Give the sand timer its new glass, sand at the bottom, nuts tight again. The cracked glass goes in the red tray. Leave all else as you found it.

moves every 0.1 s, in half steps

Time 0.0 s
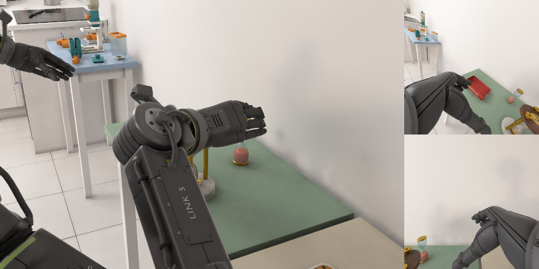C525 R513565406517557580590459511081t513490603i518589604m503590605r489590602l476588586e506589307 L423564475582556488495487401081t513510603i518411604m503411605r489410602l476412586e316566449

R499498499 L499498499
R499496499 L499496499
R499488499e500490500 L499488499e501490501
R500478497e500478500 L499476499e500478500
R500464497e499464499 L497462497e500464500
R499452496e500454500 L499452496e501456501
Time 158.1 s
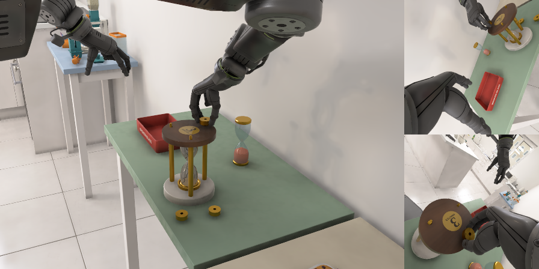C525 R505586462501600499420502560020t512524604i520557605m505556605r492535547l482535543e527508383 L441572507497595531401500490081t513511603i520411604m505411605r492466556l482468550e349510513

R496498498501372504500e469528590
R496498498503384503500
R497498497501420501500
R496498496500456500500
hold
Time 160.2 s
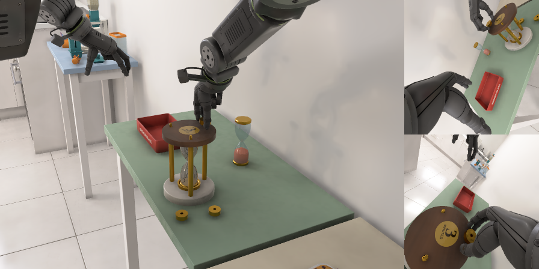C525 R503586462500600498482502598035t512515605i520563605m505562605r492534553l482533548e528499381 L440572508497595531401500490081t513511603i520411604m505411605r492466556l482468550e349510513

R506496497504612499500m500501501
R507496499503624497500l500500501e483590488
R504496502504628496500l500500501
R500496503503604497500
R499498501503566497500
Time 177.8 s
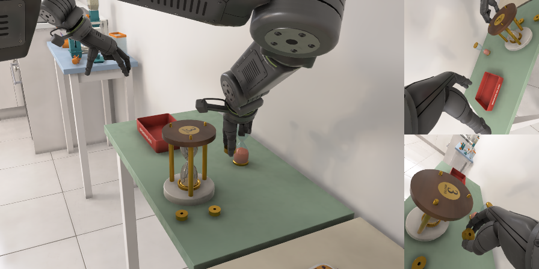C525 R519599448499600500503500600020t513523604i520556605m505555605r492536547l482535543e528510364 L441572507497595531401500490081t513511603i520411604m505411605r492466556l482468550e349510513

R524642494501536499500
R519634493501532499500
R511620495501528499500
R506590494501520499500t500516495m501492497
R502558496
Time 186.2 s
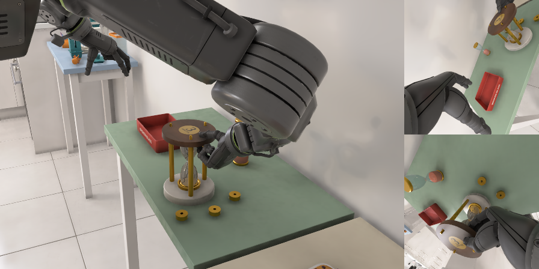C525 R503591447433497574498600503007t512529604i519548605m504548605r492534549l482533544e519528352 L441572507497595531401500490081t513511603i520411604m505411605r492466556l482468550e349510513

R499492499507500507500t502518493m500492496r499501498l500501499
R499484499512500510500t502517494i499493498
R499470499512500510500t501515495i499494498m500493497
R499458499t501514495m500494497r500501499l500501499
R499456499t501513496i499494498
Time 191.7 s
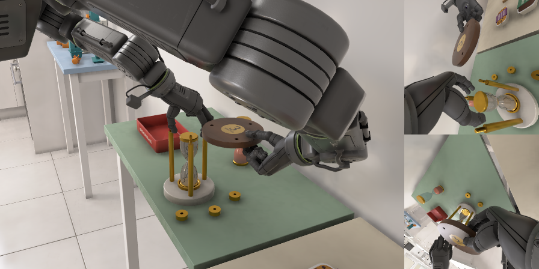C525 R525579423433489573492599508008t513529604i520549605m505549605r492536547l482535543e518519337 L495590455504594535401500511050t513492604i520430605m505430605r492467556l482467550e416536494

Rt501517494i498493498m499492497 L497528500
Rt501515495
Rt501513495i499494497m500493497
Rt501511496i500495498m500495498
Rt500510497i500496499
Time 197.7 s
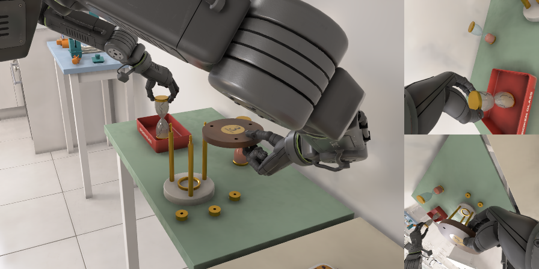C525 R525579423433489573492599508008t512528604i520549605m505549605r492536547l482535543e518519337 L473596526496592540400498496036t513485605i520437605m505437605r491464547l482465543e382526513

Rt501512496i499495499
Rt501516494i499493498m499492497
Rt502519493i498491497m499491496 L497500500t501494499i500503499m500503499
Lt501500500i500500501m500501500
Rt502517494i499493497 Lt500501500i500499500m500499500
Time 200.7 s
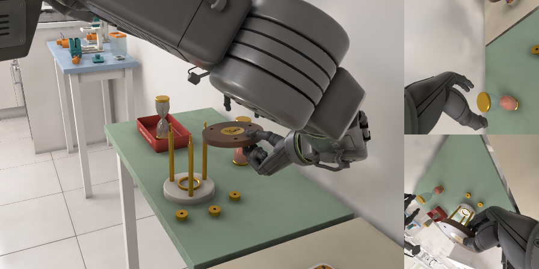C525 R525579423433489573492599508009t513528604i520549605m506549605r492536547l481535543e518519337 L528590490513594532407500538064t513499605i520422606m505423605r491466555l482467550e431524489

Rt500506498r500500501l501500501
Rt501511497i499495499m499495498
Rt501513496i499494498m500494497
Rt501512496r500500499
Rt501510497i499495498m500496498l500500499
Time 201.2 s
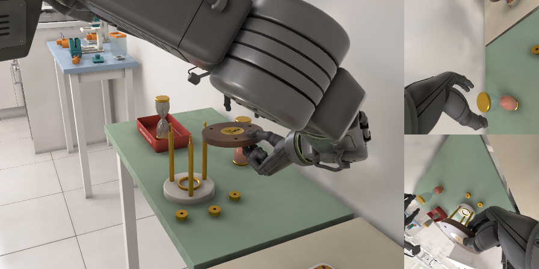C525 R525579423433489573492599508008t513528604i520549605m505548605r492536547l482535543e518519337 L528590490513594532407500538064t513499605i520422606m505423605r491466555l482467550e431524489

hold
L497498500t500498500i500502500m500503500
Rt501511496m500495498 L499506501t500496500i500504500m500505500
Rt501512496m500494498 L500514503i500504500m500505500
Rt501513496i499494498 L498524504t500496500i500504500m500505500
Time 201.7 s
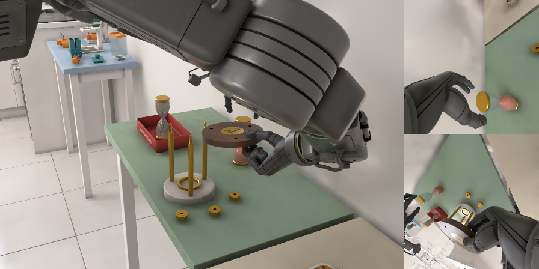C525 R525579423433489573492599508008t513528604i520549605m505549605r492536547l482535543e518519337 L529592491513594532407500538056t513495605i520426606m505428605r491466555l482467550e432524488

Rt501514495m500493497 L499528501t500496500i500504500m500505500
Ri499493498 L497528500t500496500i500504500m500505500
Rt501513496i499494498 L497522500t500496500i500504500m500505500
Rt501512496m499494497 L496516498t500496500i500505500m500505500
Rt500511496 Lt500496500i500505500m500505500
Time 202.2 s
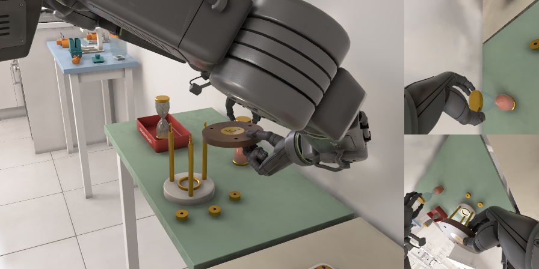C525 R525579423433489573492599508008t513528604i520549605m505549605r492536547l482535543e518519337 L529597491513594532407500538043t513490605i520433606m505436605r491466555l482467550e433527484

Rt500511497i499495498m499495498 Lt500496500i500505500m500505500
L496500498t500496500i500505500m500505500
Rt501513496i499494498m500494498 Lt500501500i500505500m500499500
L496498498i500506500m500499500
Rt501512496i499495498m500495498 Lt500497500i500501500m500502500
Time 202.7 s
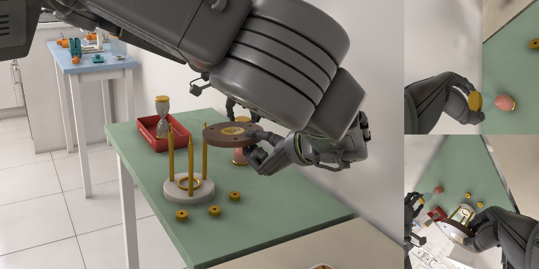C525 R525579423433489573492599508008t512528604i520549605m505549606r492536547l482535543e518519337 L529598491513594532407500538039t513490605i520440606m505437605r491466555l482467550e434528483

Rt501510497i499496499 Lt500490499i500502499m500505499r500500499l500500499
Rt501509497m500496498 Lr500500497l500500498
Ri500496499 L494496500t500493499m500503499
Rt500508498i500496499 L494488500t500493499i499504499r500500498l501500498
Rl500500501 L492478497t501492499m500504499r500500498l501500498
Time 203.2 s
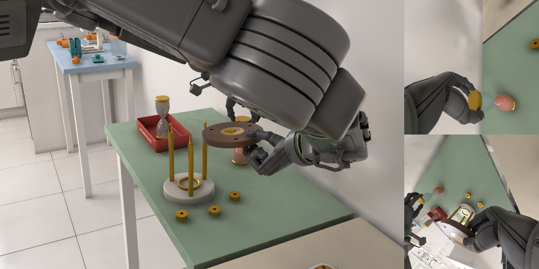C525 R525579423433489573492599508009t512528605i521549605m506549605r492536547l482535543e518519337 L529597491513594532407500538036t513487605i520439605m505439605r492467552l482467548e433528484

L476468490t501491499r500500498e478478543
Ri499497499 L454462480500496500500r500500498l500500498e459476564
Rt500507498i499498499m499497499r500500501 L427460467500492500500t500490499i500505500m500505499r500500498
Rt500505498r500500502l501500501 L408456455499484501500t500489498i500506499r500500498l500500498
Ri500498499m500498499r500499502l501500502 L397454449500478500500t500488498i499506499m500506498r500499498
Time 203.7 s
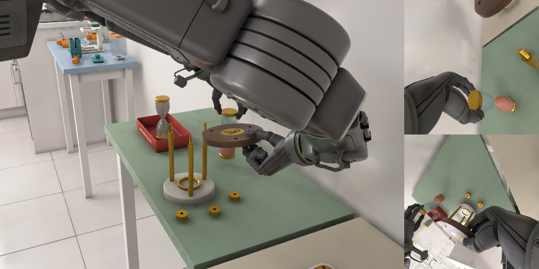C525 R525579423433489573492599508009t512527605i520549605m505549605r492536548l482535544e518519337 L518590486511594533406499533035t513486604i520439605m505439605r492467549l482467545e424524496

Rt501507498m500497499r500499502 L395452448499472499500l500499498
Rt501511497i499496499m500495498 L395452448499472499500r500499499
Rt502517494i498493498m500492497r499500500 L397458449500474500500r500499499
Rt502520493i498491497m499490496r499501498l500500499 L408464452500476500500e457506522
Rt502518493m499491496l500500498 L423472454500480500500
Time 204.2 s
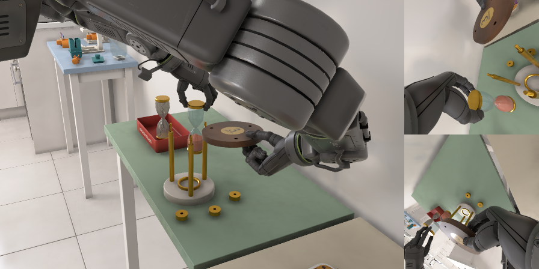C525 R525579423433489573492599508008t513529604i520549605m505549605r491535549l482535545e518519337 L498581476506594535401501515035t513486604i520439605m505439605r492465548l482466543e410526504

Rt501516494i499492497m499492496 L452482449499486501500
Rt501513496i499493498m500493497r500501499 L479492443
Rt501511496i499494498m500494497 L497498433r500499499l500499500
Rt500510497i499495498m500495498 L505500427
Rt500509497i499496498m500496498r500500499 L506502428
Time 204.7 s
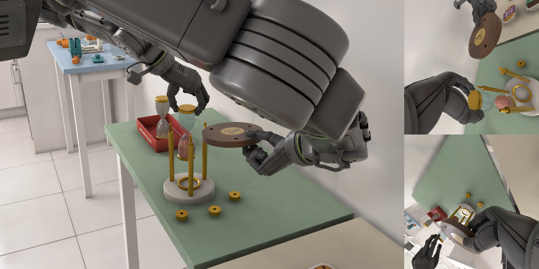C525 R525579423433489573492599508008t513528604i520549605m505549605r491536547l482535543e518519337 L495580463504594535401500511035t513486604i520439605m505439605r492464547l482465543e413529502

Rt500508498i499497499m500497499 L504504435
Rt500509497i499496499m500496498 L503512453
Rt501513496i499494498m500494498 L499520473
L497518489
Rt501512496
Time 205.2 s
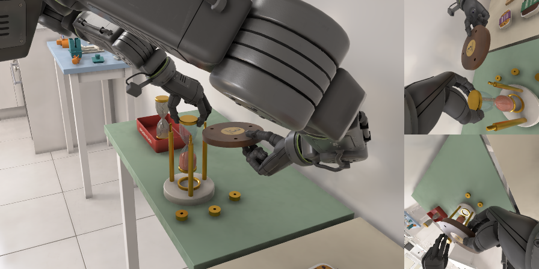C525 R525579423433489573492599508008t513528604i520549605m505549606r491536547l482535543e518519337 L496583455504594535401500511035t513486604i520439605m505439605r492464547l482465543e417533496

hold
Rt500510497i499495499
Rm500495498
Rt500509497
Rt500508497i500496498m499496498
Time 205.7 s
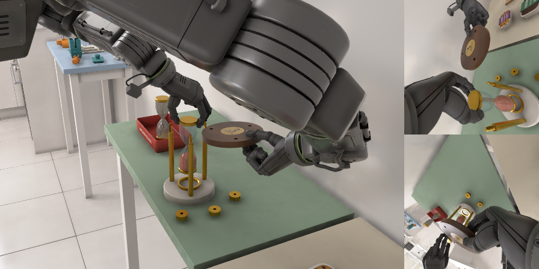C525 R525579423433489573492599508009t512528604i520549605m506549606r491536547l482535543e518519337 L496583455504594535401500511035t513486604i520439605m505439605r492464547l482465543e417533496

Rt500506499i500497499r500500501
Rt500506499i500498499m500497499l500500501
Rt501510497i499496499m500496499r500499501
Rt501511497
Rt501508497i499497499
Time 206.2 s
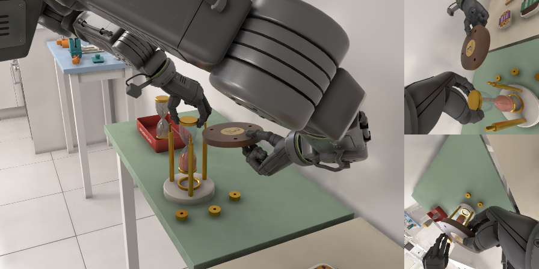C525 R525579423433489573492599508009t512528605i520549605m505549606r491535548l482535544e518519337 L496583455504594535401500511035t513486604i520439605m505439605r492464547l482465543e417533496

Rt500505498i500498499m500497498 L494506500501500499500
Rt500504499m500498499r500500501l501500501 L493518498500500494500
Rt500506499m500497499r500500502 L490530498502500493500e492514497
Rt501511497i499496499m500495498 L492536500
Rt502517494i498493498m499492497r500500499 L493534498500500494500
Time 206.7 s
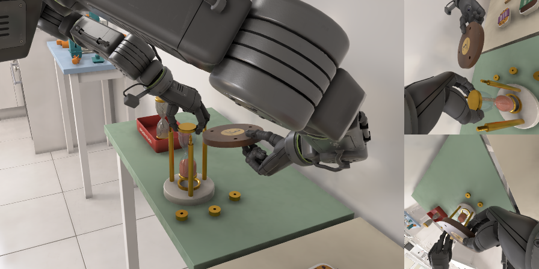C525 R525579423433489573492599508009t513528605i520549605m505549605r492535550l482534545e518519337 L495588455506593535401503511035t513486604i520439605m505439605r492464547l482465543e416535496

Rt501515495m499493497l500500499 L496528498
Rt501512496i499494498m500494497r500501498l500500498 L496522498
Rt500510497i499495498m500495498 L497516500
Rt500509497r500501499 L497512500
Rt500508498i499496499
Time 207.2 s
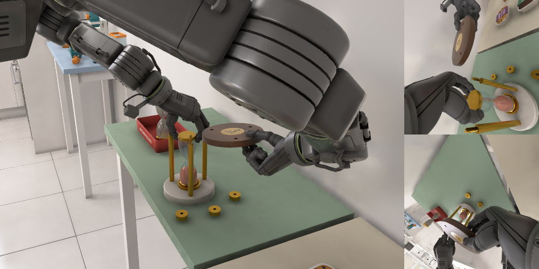C525 R525579423433489573492599508009t512528604i520549605m505549605r492536548l482534543e518519337 L495593455508593535401504511035t513486604i520439605m505439605r492464547l482465543e415538494

Rm500496498
Rt501510497i500495499m500495498l500501500
Rt501509497m500496498r500500499
Rt500508498i500497499m500497499
Rt500505498i499498499r500499501l500499501 Lt500492499i500505499m500504499
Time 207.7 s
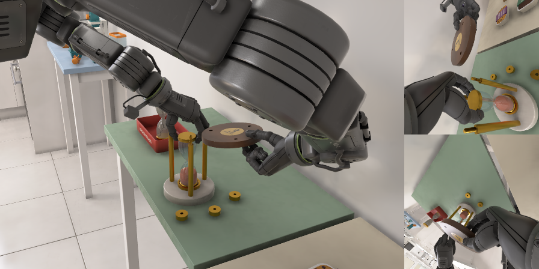C525 R525579423433489573492599508009t512527605i520549605m505549605r492536547l482535543e518519337 L495593455508593535401504511035t513486604i520439605m505439605r492464547l482465543e414538494

Rm500498499r500499502 Lt500497500i500502500m500502500
Rr500499502l501499502 Lt500501500i500499500m500499500
Rt501509498i500497499m500496499 Lt500501500i500498500m500499500
Rt501514496i499494498m500493498 L497494500t500501500i500498500m500498500
Rt502521492i498490496m499490495r500500499l500500499 L497478500t500502500i500498500m500498500
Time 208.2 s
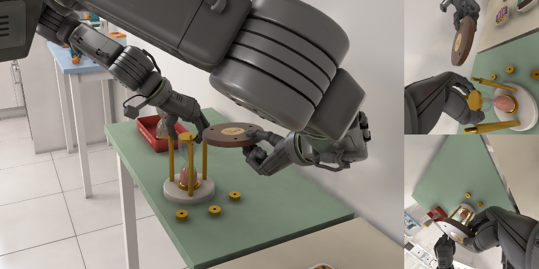C525 R525579423433489573492599508008t513528604i520549605m506549606r492535549l482534545e518519337 L495593455508593535401504511039t513489605i520436606m505437605r492464547l482465543e414538494

Rt502519493i498491497m499490495r500501498l500501499 L497458500t500505500i500493500m500493500r500501501l500500501
Rt501515495i499493498m499492497l500501499 L496442501i500493500m500493500r500502503l500500502
R494498503t501513496m500494498l500501499 L491438505t500502500r500501505l501502504e505468520
R481500518t501512496i499494498 L475444521l500501503
R464502537500498500500t500509498i499496499m500495498e507506519 L454454541r500500502l501502503
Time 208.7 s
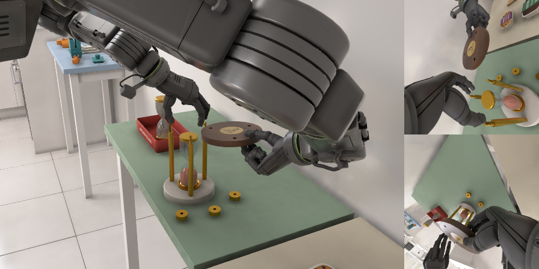C525 R524580424433489573492599508008t513528604i520549605m505549606r492536548l482535543e518519337 L493582457508593535401504511050t513493605i520429606m505430605r492466552l482466547e415533498

R448502555500496500500t500506498i500497499m500496498 L428460566r500500502l501501502
R437502568t500505498i500498499m500497498r500500501 L410464585499498501500l501501502
R433504572501496499500t500504499m500498499r500499502l500499501 L399466596499494501500r500500502e388460565
R430506572501494499500l501499502 L396468599499492501500l500500501e380454559
R433504572t501509498i499497499m499496499r500499502 L394472601498488504500r500500502e376452549
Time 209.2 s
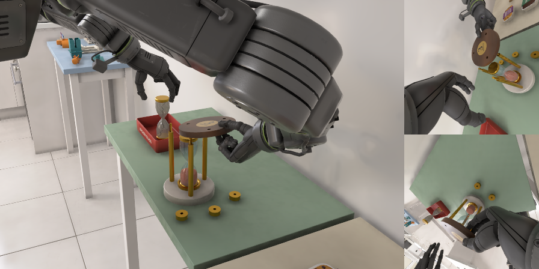C525 R512581438430489571492599509010t512527605i520549605m505549605r492535549l482534545e519523343 L475575475507594534400504508050t513493605i520429606m505430605r492466554l482468549e395526511

R437504568500496500500t501514496i499495499m499494498r499500500 L396474602497484506500l500500501e370452538
R448502555500496500500r499501499l500500499 L396478605497482506500e368450526
R461502540t501510496r500501498 L396478605496482504500e365446515
R475500523t500507498i499496499m500496498 L396480605497482503500e367442505
Rt500505499i500497499 L400480601497484503500
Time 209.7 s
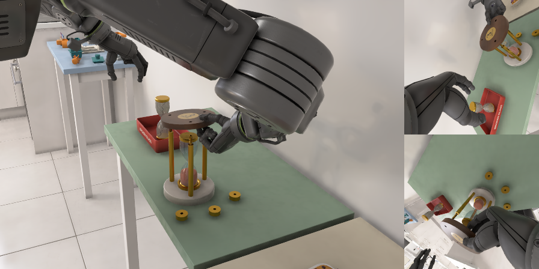C525 R503582448429489569492599508009t512527605i520549606m505549606r492536548l482534544e520526350 L454570496500595532400502496050t513493605i520429606m505430605r492466556l482468550e367516516

Rt500505499m500497499r500500501 L413482586498486504500
Rt500505498i500498499m500498499r500499501l500500501 L432484568500490503500
Rt500504499r500499502l500500502 L455488543499494501500
Ri500499499m500498499r500499502 L472494526
Rt500508498i499497499m500497499 L487496512500498500500
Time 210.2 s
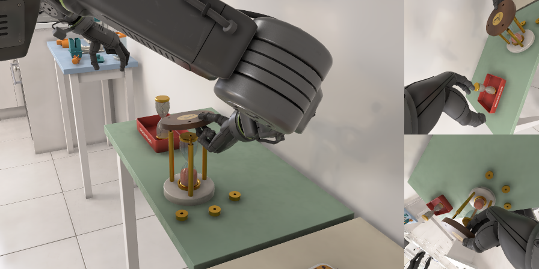C525 R503582448429489569492599508010t512526605i520549605m505549605r492534551l482534546e520526351 L442568508497595531400500491050t513493605i520429606m505430605r492466556l482468550e350508514

Rt501513496i499495499m500495498r500501500
Rt501515495i499494498m500494497r500501498l500500498
Rt501513496
Rt501511497r500500498l500501498
Rm499494498r500501498
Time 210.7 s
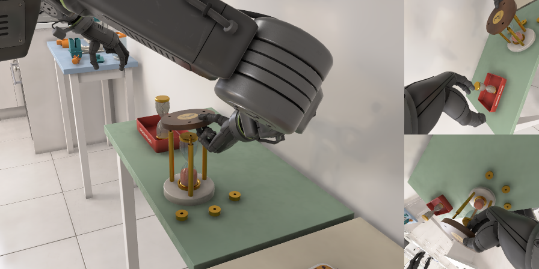C525 R503582448429489569492599508009t512528605i520549605m505549605r492535548l482535544e520526351 L442568508497595531400500490050t513493605i520429606m505430605r492466556l482468550e350508513

hold
Ri499496498
Rt501510497i499496499m500495498l500500499
Rt501509497i499496499m500496498
hold
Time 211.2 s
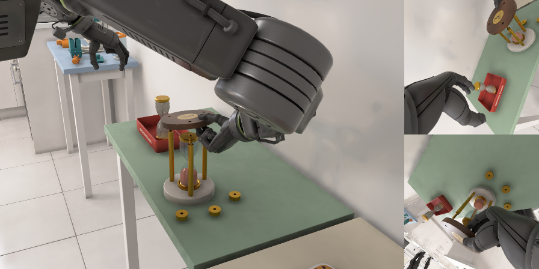C525 R503582448429489569492599508009t512528605i520549605m505549605r492536547l481535543e520526351 L442568508497595531400500490050t513493605i520429606m505430605r492466556l482468550e350508513

hold
hold
Rt501512496i499494498m500494498
R500500497t501513496 L499500496
Ri499493498
